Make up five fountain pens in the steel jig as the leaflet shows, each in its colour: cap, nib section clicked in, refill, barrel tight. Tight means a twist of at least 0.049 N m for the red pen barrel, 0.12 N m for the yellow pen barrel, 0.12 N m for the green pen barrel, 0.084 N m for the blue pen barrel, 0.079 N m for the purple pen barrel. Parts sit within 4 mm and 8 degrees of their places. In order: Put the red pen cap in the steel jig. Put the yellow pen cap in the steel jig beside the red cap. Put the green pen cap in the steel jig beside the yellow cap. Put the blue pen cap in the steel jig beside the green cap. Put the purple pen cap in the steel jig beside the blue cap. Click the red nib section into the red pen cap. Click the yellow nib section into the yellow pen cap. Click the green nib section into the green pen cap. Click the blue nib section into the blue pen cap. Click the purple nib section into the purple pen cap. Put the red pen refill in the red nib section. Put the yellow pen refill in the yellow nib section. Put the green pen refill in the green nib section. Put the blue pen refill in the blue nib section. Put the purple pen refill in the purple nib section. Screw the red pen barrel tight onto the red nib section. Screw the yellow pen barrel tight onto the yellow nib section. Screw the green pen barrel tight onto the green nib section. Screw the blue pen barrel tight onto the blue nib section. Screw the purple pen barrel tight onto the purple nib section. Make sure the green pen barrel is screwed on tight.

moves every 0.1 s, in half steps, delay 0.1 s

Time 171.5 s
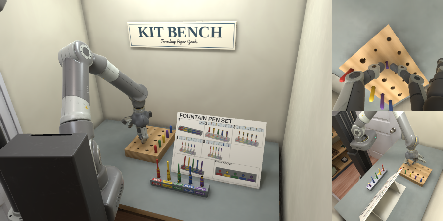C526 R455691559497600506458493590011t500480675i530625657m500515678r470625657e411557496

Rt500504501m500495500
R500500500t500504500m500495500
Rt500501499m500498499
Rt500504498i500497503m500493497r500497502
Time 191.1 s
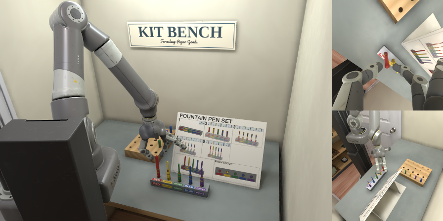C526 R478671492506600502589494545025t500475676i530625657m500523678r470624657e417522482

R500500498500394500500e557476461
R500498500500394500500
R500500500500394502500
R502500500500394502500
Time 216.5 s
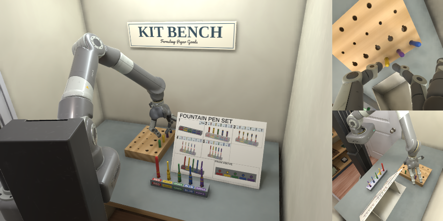C526 R484686560506600503587493548023t500475676i530624657m500522678r470625657e421554510

R500516500t500505500m500494500
Rt500506500m500494500
Rt500506500m500494500
Rt500501499m500498499
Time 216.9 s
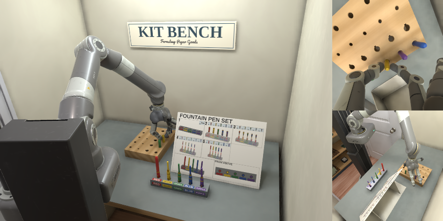C526 R484690560506600503587493548013t500479676i530624657m500516678r470625657e421556511

R500498500t500504498i500498502m500492496r500497502
R500486500t500507497i500493506m500487494r500493506
R500468498500498500500t500510496m500485493r500493506e489484491
R500446496500488500500i500492506m500486494r500492506
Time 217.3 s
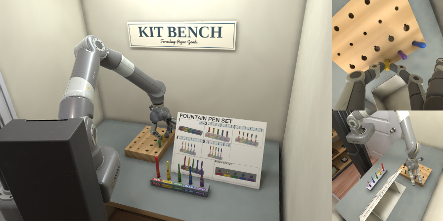C526 R484689560506600503587493548010t500481676i530622659m500514678r470622659e421555511

R499428490500472500500i500492506m500486494r500492506
R495418464500444500500i500492506r500492506
R489420439498420500500i500492505r500492505
R487436419498408500500i500492505r500492505
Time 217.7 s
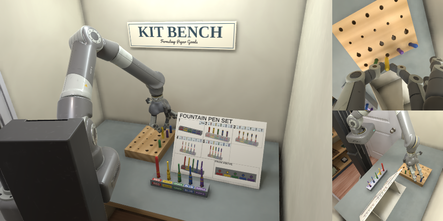C526 R483674556506600505573492567009t500481676i530612667m500514678r470612667e421542503

R488458411498402502500i500492505r500492505
R492474410498402502500i500492504r500492505e546436424
R498480412498402500500e542448430
R500484412498402500500e542458432
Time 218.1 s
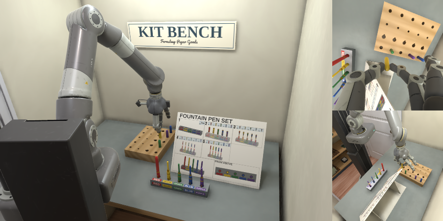C526 R481663538501600508509492599009t500481676i530602673m500514678r470602673e430524484

R504486411498402500500i500495502
R509486415498404500500
R511484415498406502500
R517484414498410502500
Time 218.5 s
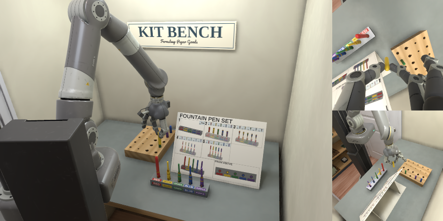C526 R481660519497600506439493579009t500481676i530596676m500514678r470599675e439515469

R521486412498412500500
R526488409498414500500
R530488407498420500500
R528494425498442500500
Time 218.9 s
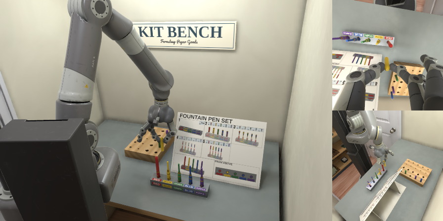C526 R486656499493600502403493522009t500481676i530595676m500514678r470599675e444511456

R520502450498466500500
R510504477498484500500
R503502494498494500500
hold
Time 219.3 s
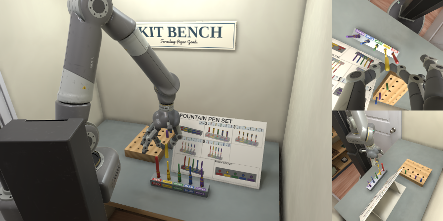C526 R490656487493600500401493490009t500481676i530595676m500514678r470599675e446509450

hold
R498512500500502496500
R498524500
R498528500500500496500
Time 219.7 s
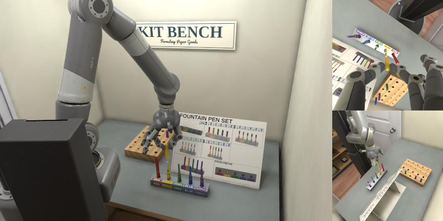C526 R490657487494600499401494490009t500481676i530595676m500514678r470599675e446510451

R500526500
R498530498
R500536500
R500538500e535516513
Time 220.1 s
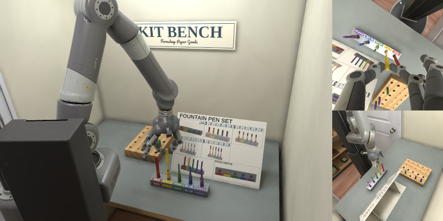C526 R490662487496600499401496490009t500481676i530595676m500514678r470599675e449512455

R500536500e541516505
R500530498
R500522498
R500516500
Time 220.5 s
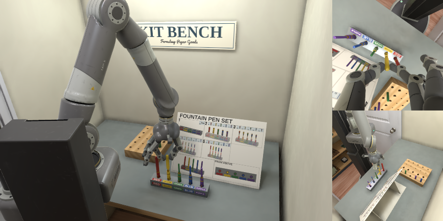C526 R490671487496600499401495490009t500481676i530595676m500514678r470599675e456515458

R498512500502504500500e516506497
R500506500502526500500
R500502500500552500500
R498502502500578500500
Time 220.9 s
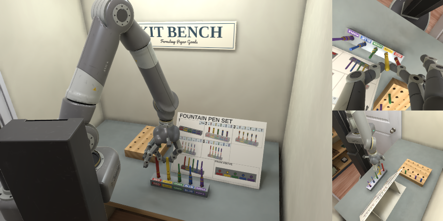C526 R490674487496600500400496499008t500482675i530595676m500514678r470599675e459517458

R500502502500598500500
R502500500500606500500
R500500500500608500500
R500502500500606500500
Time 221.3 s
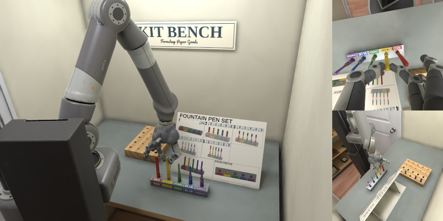C526 R490674487497600503422496563008t500482675i530595676m500514678r470599675e455516461

R500502500500606500500e470502527
R500500500500606500500
R500500502500606500500
R500502500500606500500
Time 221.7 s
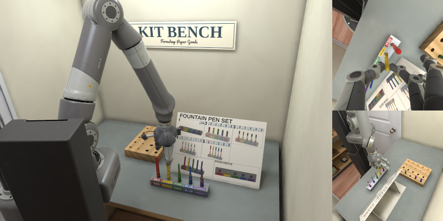C526 R490674487500600505494495600008t500482675i530595676m500514678r470599675e449517466

R500502500500606500500
R500502500500608500500e458514544
R500502500500606500500
R500502500498606500500
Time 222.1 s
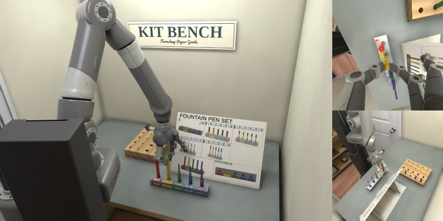C526 R490674487503600504569495572008t500482675i530595676m500514678r470599675e441519474

R500502500498606500500
R500502500500606500500
R500502500500606498500
R500502498500606500500e447542555
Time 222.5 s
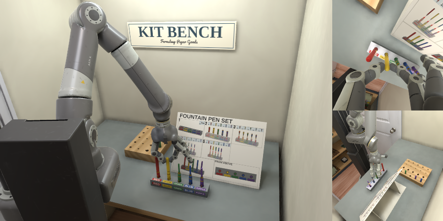C526 R490674487504600500600496498008t500482675i530595676m500514678r470599675e431524484

R500502500500606500500
R500502500500606500500
R498502500500606500500
R498502498500606500500
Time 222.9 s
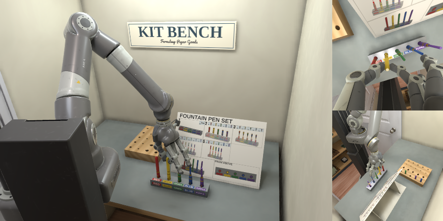C526 R490674487503600497566496425008t500482675i530595676m500514678r470599675e420534495

R500502500500604500500
R500502500500586502500
R500502500500562502500
R500500498500534500500
